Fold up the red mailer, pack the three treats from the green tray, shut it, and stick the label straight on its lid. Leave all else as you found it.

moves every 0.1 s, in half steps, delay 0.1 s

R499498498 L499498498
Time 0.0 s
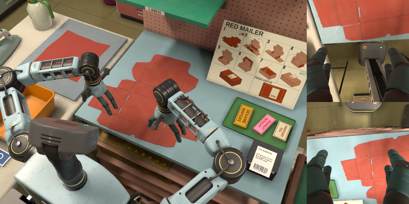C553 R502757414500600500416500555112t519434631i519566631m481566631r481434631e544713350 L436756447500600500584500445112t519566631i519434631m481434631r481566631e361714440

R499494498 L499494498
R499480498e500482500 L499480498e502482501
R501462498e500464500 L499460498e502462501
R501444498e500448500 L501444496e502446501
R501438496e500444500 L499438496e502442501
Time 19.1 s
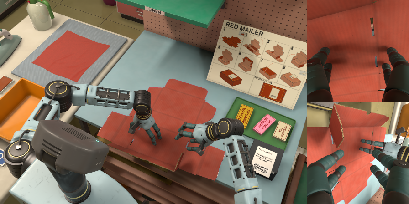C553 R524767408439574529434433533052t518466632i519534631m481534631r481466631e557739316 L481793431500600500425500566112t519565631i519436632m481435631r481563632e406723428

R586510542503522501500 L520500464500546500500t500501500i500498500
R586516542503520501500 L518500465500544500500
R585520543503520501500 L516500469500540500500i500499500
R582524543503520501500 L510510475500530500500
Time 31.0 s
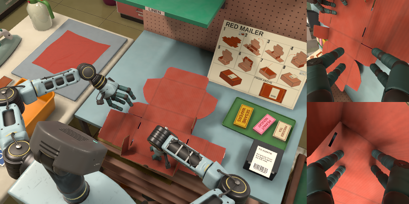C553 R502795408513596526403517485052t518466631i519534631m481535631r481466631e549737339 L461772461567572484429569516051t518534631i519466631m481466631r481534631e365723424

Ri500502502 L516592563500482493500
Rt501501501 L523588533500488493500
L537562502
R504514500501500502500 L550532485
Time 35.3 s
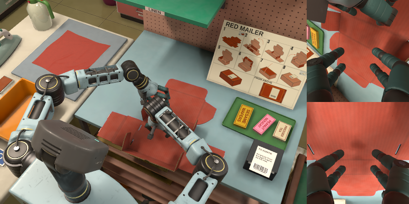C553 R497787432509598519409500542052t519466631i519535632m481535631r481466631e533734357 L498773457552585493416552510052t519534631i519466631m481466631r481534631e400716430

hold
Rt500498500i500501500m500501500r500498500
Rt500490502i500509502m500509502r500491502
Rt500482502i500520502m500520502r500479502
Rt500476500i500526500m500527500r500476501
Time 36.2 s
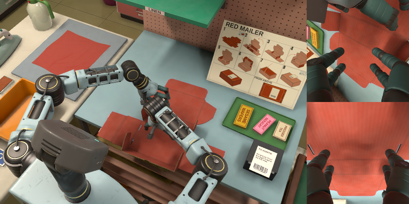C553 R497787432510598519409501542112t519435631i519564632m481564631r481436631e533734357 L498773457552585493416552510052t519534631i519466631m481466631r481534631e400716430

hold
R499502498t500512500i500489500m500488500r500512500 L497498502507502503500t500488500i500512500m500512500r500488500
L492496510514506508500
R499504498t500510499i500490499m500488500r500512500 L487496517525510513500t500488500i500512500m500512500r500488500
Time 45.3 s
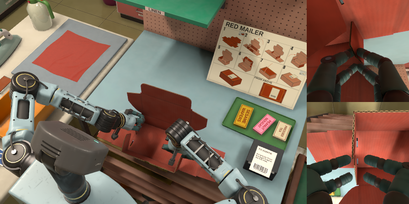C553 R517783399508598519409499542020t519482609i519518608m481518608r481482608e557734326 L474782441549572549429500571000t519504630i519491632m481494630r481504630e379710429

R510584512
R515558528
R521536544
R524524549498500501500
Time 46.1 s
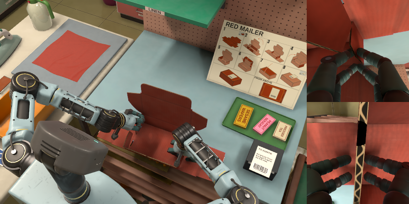C553 R521798407505599511409500542019t519482609i519518609m481518609r481482609e552738333 L474781441549572549429500571000t519504630i519491632m481494630r481504630e379710429

R498476501464500518500
R497478499470500517500
R497484499480500510500
hold
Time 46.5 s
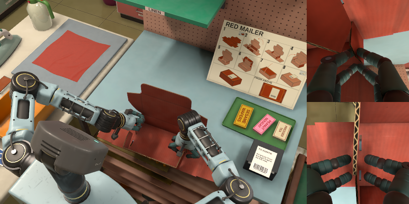C553 R521794407496600492409500542019t519482609i519518609m481518609r481482609e549737340 L474781441549572549429500571000t519504630i519491632m481494630r481504630e379710429

hold
hold
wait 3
R500502500
hold
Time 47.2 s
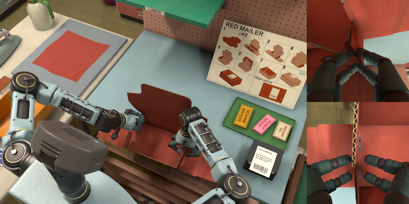C553 R521794407495599489409500542019t519482609i519518609m481518609r481482609e548737340 L474781441549572549429500571000t519504630i519491632m481494630r481504630e379710429

hold
hold
Lt500484492i499534475
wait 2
Rt500505500i500495500m500495500r500505500 Lt500488495i499530480m500522486r500478486
Lt500491496i499526483m500519489r500482489
R501500497t500505500i500495500 Lt500492497i499523486m500516491r500485491
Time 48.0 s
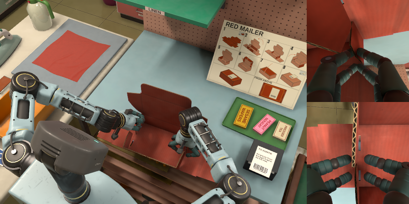C553 R521794407495599489409500542015t519485609i519516609m481516609r481483609e548737340 L474782441549572549429500571000t519504630i519491631m481494630r481504630e379710429

Rt500505500i500495500m500495500r500505500 Lt500493498i499521489m500514493r500487493
Rt500505500i500495500m500495500r500505500 Li499519490m500512494r500488494
R499500498t500505500i500495500 Lt500493498i499517491m500511495r500489495
Rt500505500i500495500m500495500r500505500 Li499516492m500510495
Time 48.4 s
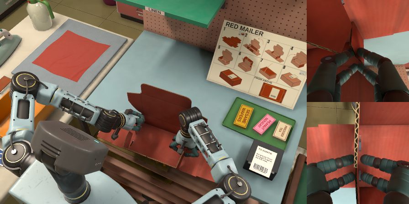C553 R521794407495599489409500542003t519491609i519510609m481511609r481489609e548737340 L474782441549572549429500571000t519505631i519491631m481494630r481505630e379710429

R498502497t500503500i500495500m500495500r500499500 Lt500494497i499515492m500509495r500490495
Rt500499500i500501500r500499500 Lt500494498i499515493m500509496
Rt500502498i500498498m500500499r500502499 Li499515493r500491496
Rt500504497i500496496m500499498r500505497 Li499514493m500509496
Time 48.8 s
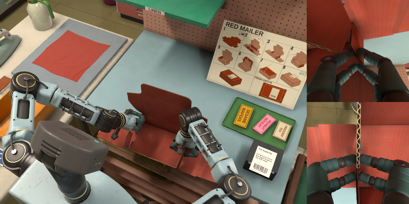C553 R521794406495599489409500542000t519492610i519509610m481507609r481489609e548737340 L474782441549572549429500571000t519505631i519491631m481494630r481505630e379710429

Ri500494496m500498497r500506496 Li499514493
R499500498m500497498r500505497 L500506500i499514493
R499502498502502499500r500504498 Li499514493m500508496
R498504501510502496500e507494493
R500506504516500492500
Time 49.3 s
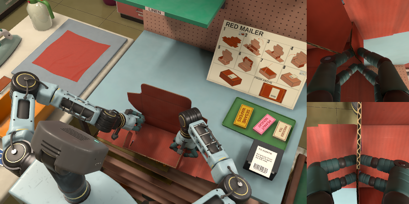C553 R521794406495599490410500543000t519494609i519508609m481507608r481492608e549737340 L474782441549572549429500571000t519506631i519491631m481494630r481505631e379710429

R501512509527500487500
R502516511534500483500
R499518513539500483500
R497520514540500481500
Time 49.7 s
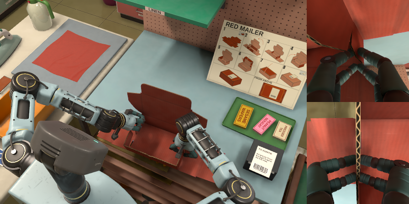C553 R521796408504600507410501543000t519494609i519508609m481507608r481492608e551737335 L474782441549572549429500571000t519506632i519491631m481494630r481505631e379710429

R492520514542500480500
R490522514540500481500
R486520511537498484500
R487518509529498486500
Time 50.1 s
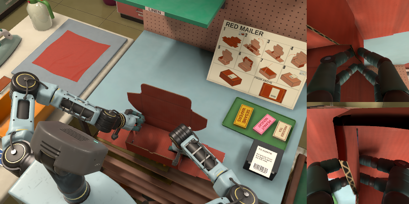C553 R521798411514595529410500543000t519494609i519508609m481506607r481492607e553739331 L474782441549572549429500571000t519506632i519491631m481493630r481505631e379710429

R488514503521500492500 L499506498
R491512496 L497506495
R491512494 L496506493
R491512489 L495506492500502500500e500494500
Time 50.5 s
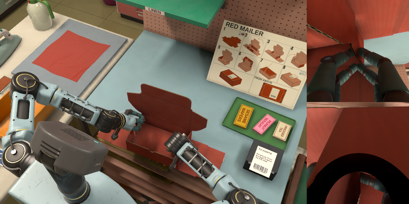C553 R520799412517591537410500543000t519493608i519507608m481507608r481491608e553740329 L474782441549572549429500571000t518506632i519491631m481493630r481505631e379710429

R490512488 L494506490e500496500
R489512486 L494504490
L496504490i499513494r500492496
hold
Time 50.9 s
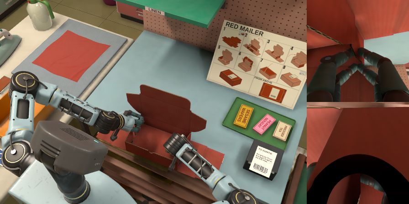C553 R518799410517592536410500543000t519493608i519507608m481507608r481492608e553740328 L473782440550572549430500571000t518506632i519491631m481494630r481505631e379710429

hold
hold
R497512495502502499500t500506497i500492495m500493495r500508495 Lt500497498i499507497m500504498r500496498
Rt500509494i500487490m500488490r500513490 Lt500499500i500499500m500499500r500500501
Rt500511492i500485487m500486487r500515487 Lt500502500i500498500m500498500r500502500
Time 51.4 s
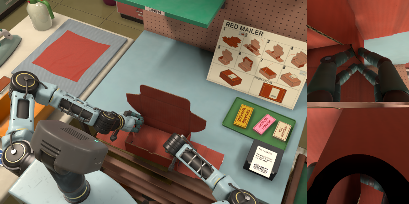C553 R518799410517592536410500544000t519494607i519507607m481506608r481492608e553740328 L473782440549572549430500571000t518507632i519491631m481493630r481506631e379710429

Ri500485488 L499504498t500504500i500496500m500496500r500504500
Rr500514488 Lt500511499i500490500m500491500r500511500
R496510498m500487488 Lt500515499i500489500m500490500r500517500
Lt500510499i500493499r500519500
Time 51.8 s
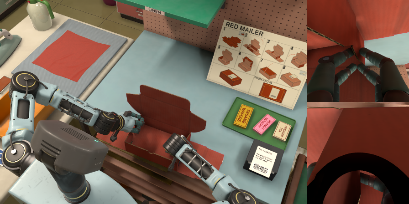C553 R518799410517592536410500544000t519494607i519507607m481506607r481493607e553740328 L473782439550572549430500571014t518515632i519485631m481487631r481509630e379710429

Li500497500m500495500r500518501
Lr500517502
Li500501500m500501500r500510503
Lt500494498i500509497m500509497r500490498
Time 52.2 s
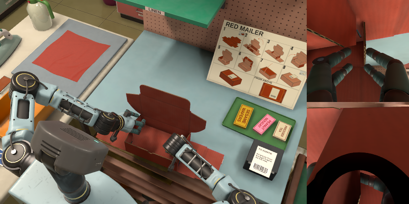C553 R518799410517592536410500544000t519494607i519507607m481506607r481493607e553740328 L473783439549572549430500571026t518522631i519480631m481481631r481526630e379710429

Lt500498500i500501500m500499500r500497501
Li500498501r500496501
Lt500498500i500502500m500501500r500497500
Lt500500501i500497500m500497501r500498500
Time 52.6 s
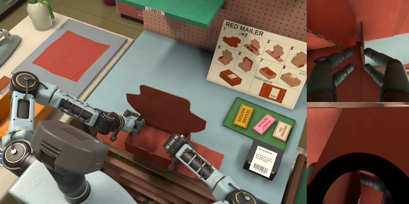C553 R518799410517592536410500544000t519494607i519507607m481506607r481493607e553740328 L473783439549572549430500571022t518520631i519482631m481482630r481522631e379710429

Li500498500r500499500
L498488497m500497501
R500514500 L494468490
L483448485
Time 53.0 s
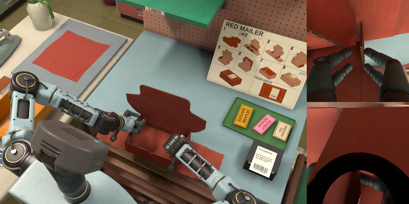C553 R518799410517592536410500544000t519494607i519507607m481506607r481493607e553740328 L473782439549572549430500571023t518520631i519480631m481480631r481520631e378709429

L468436480502500499500
L454440487505500497500
L440452495506502494500
R500514500 L444468502506500494500
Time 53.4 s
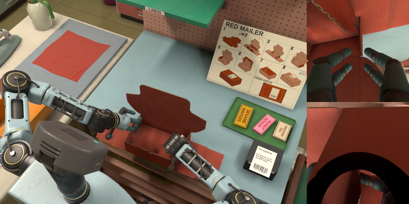C553 R518799410517592536410500544000t519494607i519507607m481506607r481493607e553740328 L467772437550571550430500571023t518520631i519480631m481480631r481520631e369706426

L463484505504500495500
hold
hold
hold
